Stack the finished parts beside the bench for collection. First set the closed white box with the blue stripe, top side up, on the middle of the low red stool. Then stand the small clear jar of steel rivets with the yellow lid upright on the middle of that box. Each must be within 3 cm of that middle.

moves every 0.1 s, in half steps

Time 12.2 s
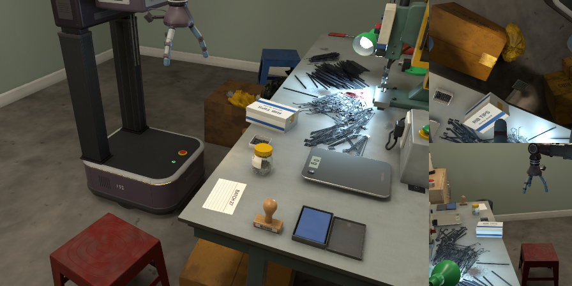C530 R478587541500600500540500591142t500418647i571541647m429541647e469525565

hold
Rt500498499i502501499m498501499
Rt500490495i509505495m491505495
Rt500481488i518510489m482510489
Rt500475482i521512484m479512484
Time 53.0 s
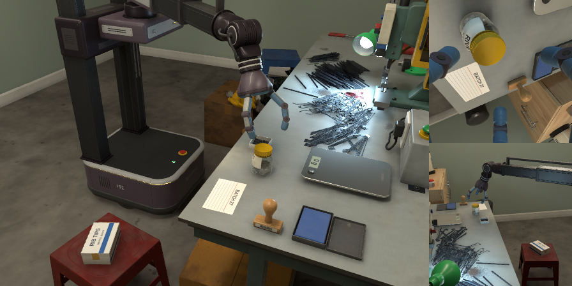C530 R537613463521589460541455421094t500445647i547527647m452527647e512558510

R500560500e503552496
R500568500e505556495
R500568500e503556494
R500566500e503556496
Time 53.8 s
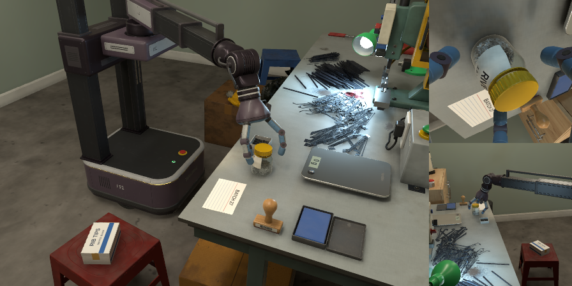C530 R537632463521589460541455421094t500445647i547527647m452527647e512577510

hold
hold
Rt500503500i497498500m503499500
Rt500504500i496498500m504498500
Rt500504500i496498500
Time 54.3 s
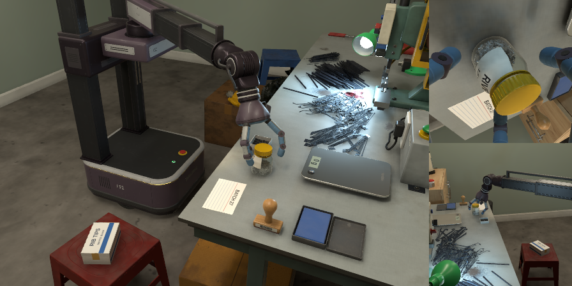C530 R537632463521589460541455421090t500447647i545526647m454527647e512578510

Rt500504500i496498500m504498500
Rt500504500i496498500m504498500
Rt500504500i496498500m504498500
Rt500505500i496497500m504498500
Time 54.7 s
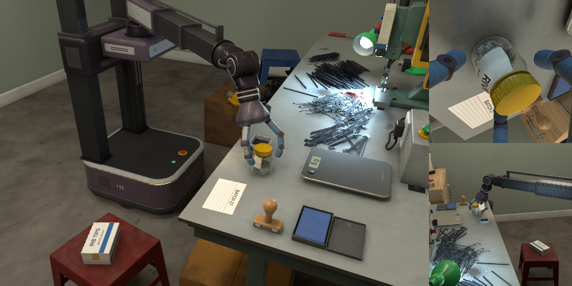C530 R537632463521589460541455421080t500452647i541524647m458524647e512578510

Rt500505500i496497500m504497500
Rt500505500i496497500m504497500
Rt500505500i495498500m505497500
Rt500505500i495498500m505498500
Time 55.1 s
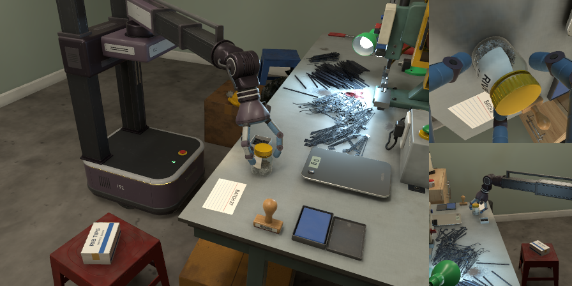C530 R537632463521589460541455421068t500458647i536521647m463521647e512578510

Rt500505500i495498500m505497500
Rt500505500i496497500m505497500
Rt500506500i496497500m505497500
Rt500506500i500499500m505497500
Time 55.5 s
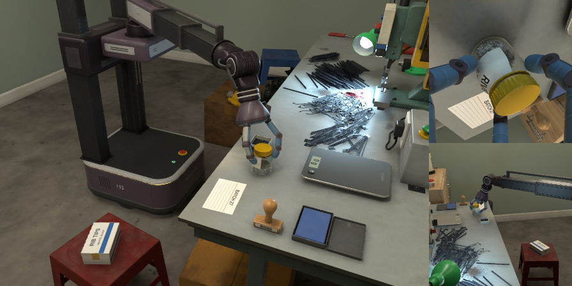C530 R537632463521589460541455421056t500465647i532518647m469518647e512578510

Rt500506500m505497500
Rt500501500m505497500
Rm505497500
Rt500503499i497498499m503498499
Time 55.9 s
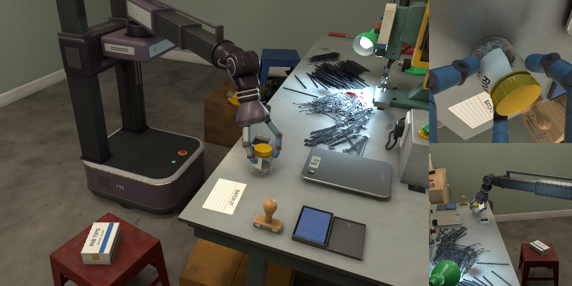C530 R537632463521589460541455421053t500466647i533519647m473516647e512578510

Rt500513496i486492495m513492494
Rt500521492i476486490m523487488
Rt500524491i471484488m528484485
Ri472485488m527485486
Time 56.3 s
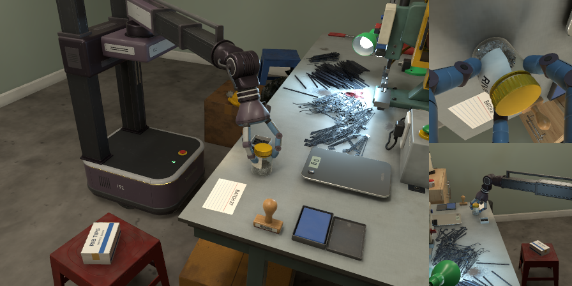C530 R537632463521589460541455421048t500470646i531518646m475515646e512578510

Rt500522491
Rm526484486
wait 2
R500498500
R500486500e500486502
R500468500e500470502
R500450500e500454502
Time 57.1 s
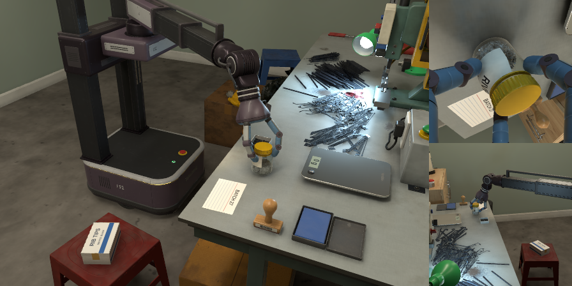C530 R537631463521589460541455421047t500470646i531518646m475515646e512576510

R500440502e499446504
R500442502e500444502
R500454502e500454500
R500472500
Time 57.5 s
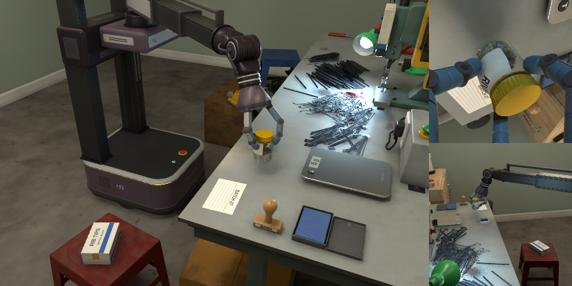C530 R537622463521589459541454421047t500470646i531518646m475515646e512566510

hold
hold
hold
R487500504
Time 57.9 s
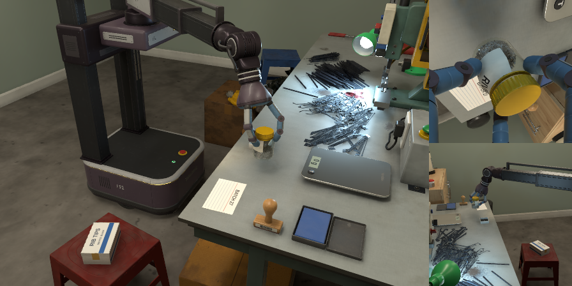C530 R537620463521589460541455421047t500470646i531518646m475515646e512565510

R472500507500502500500
R443500515500506500500
R415500520500508500500
R388500526500512500500
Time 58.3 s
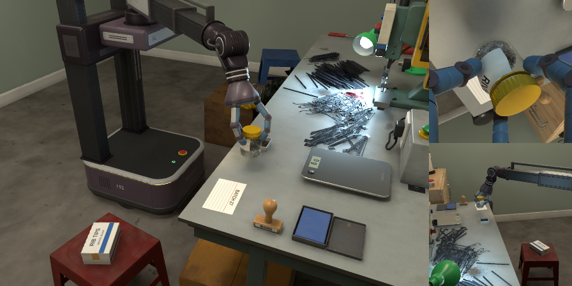C530 R526620465519589459539455420047t500470646i531518646m475515646e505565512

R373500531500512500500
R362500534500514500500
R360500535500514500500
R358500535500516500500
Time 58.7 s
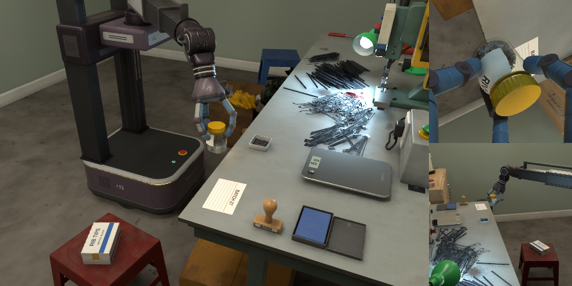C530 R502620471516589458532455417047t500470646i531518646m475515646e486565519

R358500535500516500500
R358500535500518500500
R360500535500518500500m527485486
R360500535500518502500
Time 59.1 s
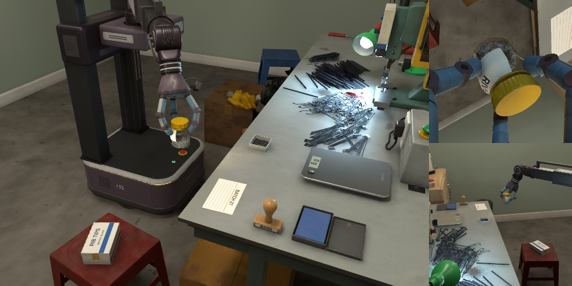C530 R478620477512589456523455414047t500470646i531518646m475515646e466565527

R361500533500518502500
R359500533500518502500
R361500533500520500500
R360500535500520500500
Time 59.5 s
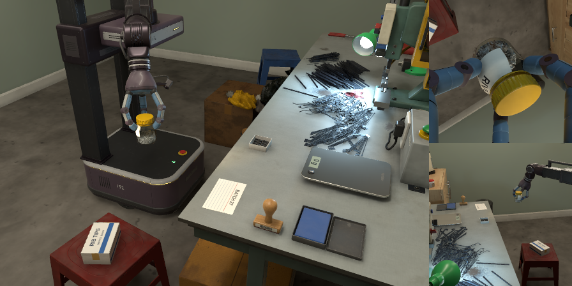C530 R456620482508589455515455412047t500470646i531518646m475515646e448565534

R360500535500520500500
R360500535500520500500
R360500535500522502500
R362500534500522502500
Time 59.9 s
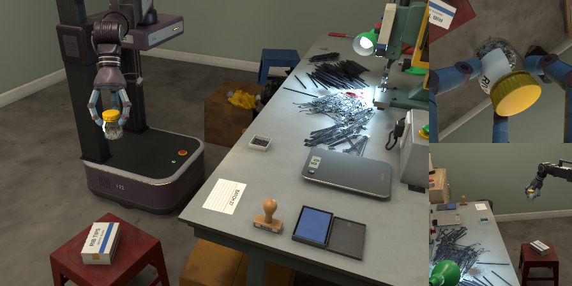C530 R429620489501589455502455411047t500470646i531518646m475515646e429565541

R367500532500522502500
R384500529500518500500
R403500524500516500500
R430500517
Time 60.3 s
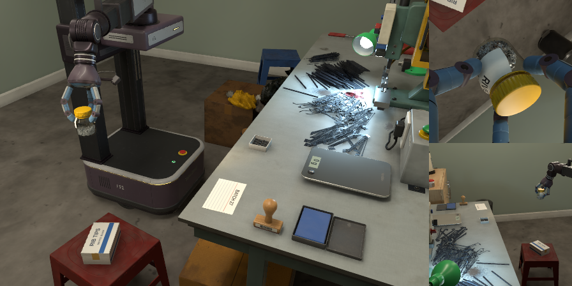C530 R411620493497589455494455411047t500470646i531518646m475515646e414565546

R454500510500508502500
R477500506
hold
hold
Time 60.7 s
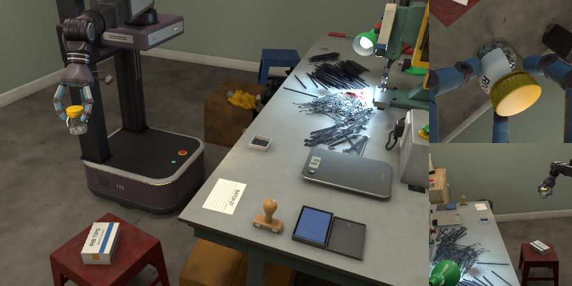C530 R405620495495589455491455411047t500470646i531518646m475515646e410565547

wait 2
R500504500
R500510500e498512500
R500518500e498520500
R500528500i472486488m526486487e498528500
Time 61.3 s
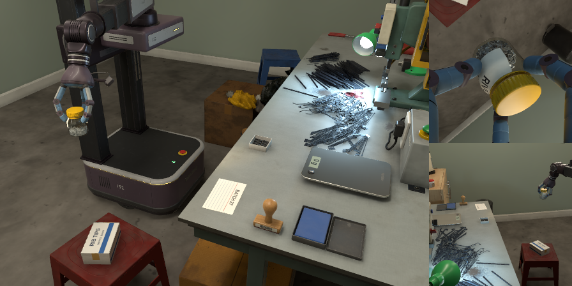C530 R405621494495589455491454411047t500470646i531518646m475515646e410566547

R500536500e498536500
R500544500e498544500
R500552500e498548498
R500560500e499554496
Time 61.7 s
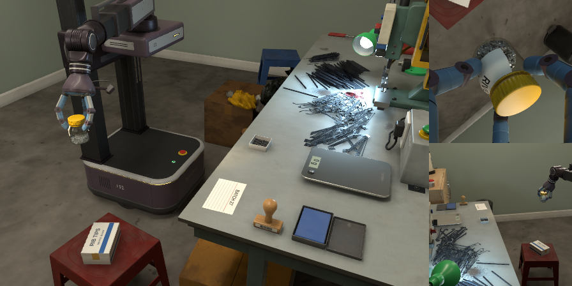C530 R405628494495589455491454411047t500470646i530518646m475515646e410573547

R500568500e499556494
R500568500e499556494
R500568500498500500500e499556496
R502564502e498556500
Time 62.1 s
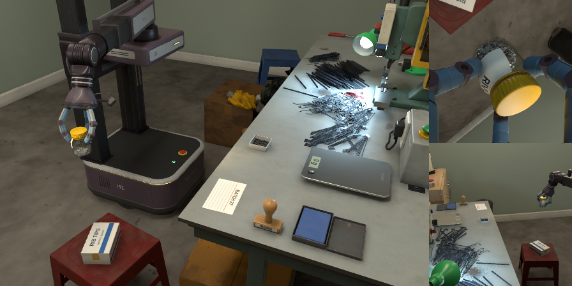C530 R405639494495590456491456411047t500470646i530518646m475515646e410583546

R502566502e500556500
R500564500e500556500
R500564500e500556498
R500564500e500556500
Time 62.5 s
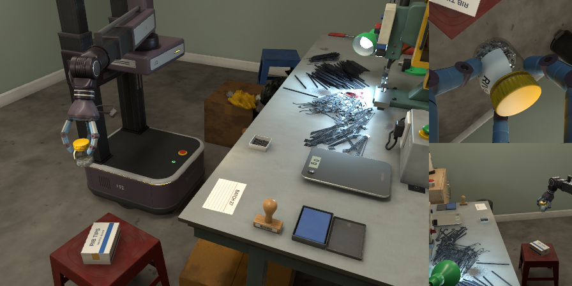C530 R405649494495590456491456411047t500470646i530518646m475515646e410593546

R500564500e500556500
R500564500e500556500
R500564500e500556498
R500566500e500556498
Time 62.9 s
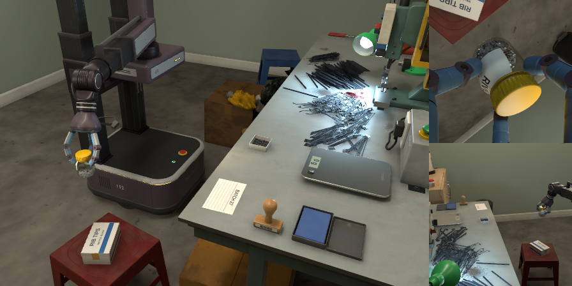C530 R405657494495590456491456411047t500470646i530518646m475515646e410603546

R500566500e500556498
R500566500e500556498
R500564502e500556502
R500564502e500556502
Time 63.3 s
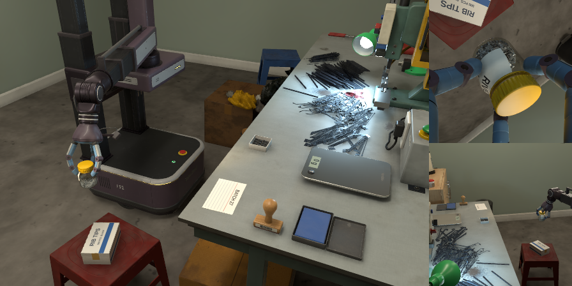C530 R405669494495590456491456411047t500470646i530518646m475515646e410613546

R500564500e500556500
R500564500e500556498
R500564500e500556498
R500566500e500556498
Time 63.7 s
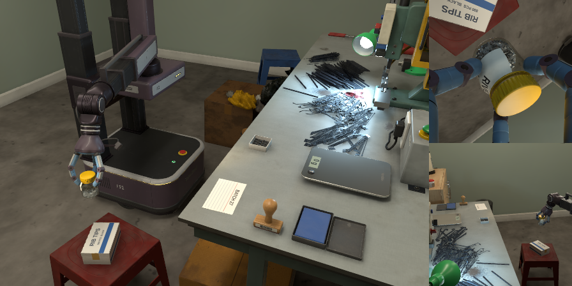C530 R405679495495590456491456411047t500470646i530518646m475515646e410623546

R500566500e500556498
R500566500e500556498
R502564500e500556500
R502564500e500556500
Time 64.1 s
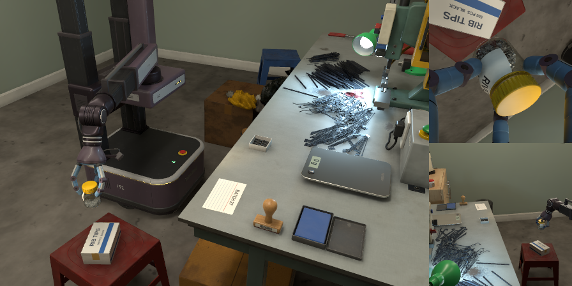C530 R405689494495590456491456411047t500470646i530518646m475515646e410633546

R500564500e500556500
R500564500e498556500
R500564500e500556500
R500564500e500556500
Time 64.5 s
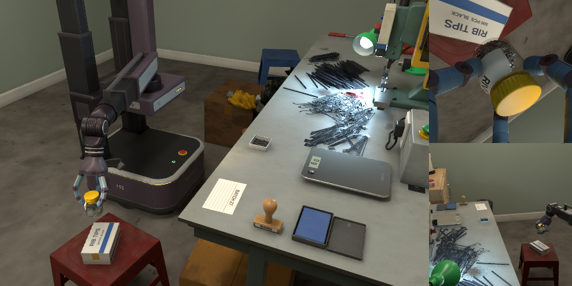C530 R405699494495590456491456411047t500470646i530518646m475515646e410643546

R500564500e500556500
R500558502e499556504
R500552502e501556508
R500542500e501546506
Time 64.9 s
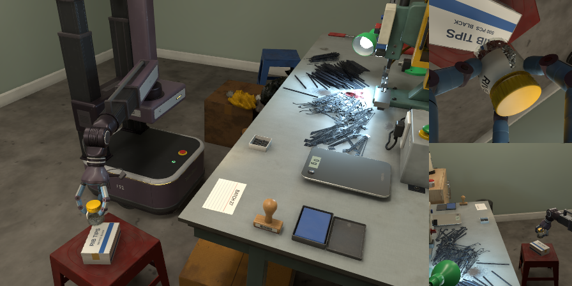C530 R405708495495589455491455411047t500470646i530518646m475515646e410653547

R500530500e500532502
R500518500e500520500
Re500510500
hold
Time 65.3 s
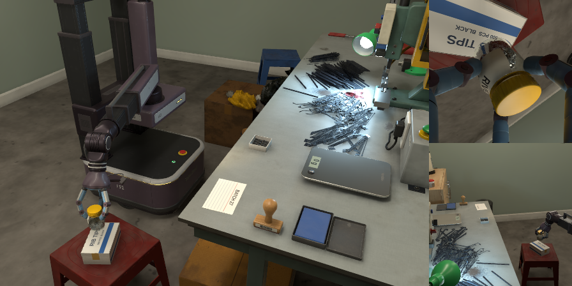C530 R405713495495589455491455411047t500470646i530518646m475515646e410658547

hold
R500500500
R500510500e500510500
R500526500e500526500
R500544500e500542498
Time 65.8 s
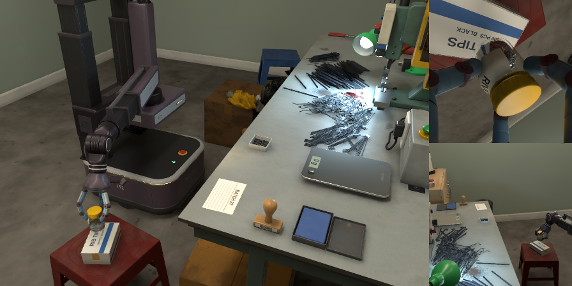C530 R405715495495589455491455411047t500470646i530518646m475515646e410659547

R500558500e499552496
R500562500e499556496
R500558500e500556500
R500544500e499546504
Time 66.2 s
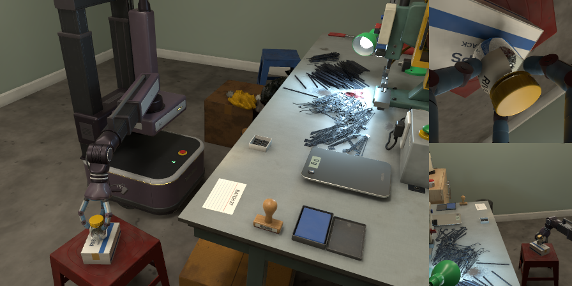C530 R405725494495589455491455411047t500470646i530518646m475515646e410669547

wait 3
R500502500t499519493i475485490m524487489
Rt500509497i488493496m511494496
Rt500499500i500500501m500500501
Ri501500500m499500500
Rt500498500i501500500m499500500
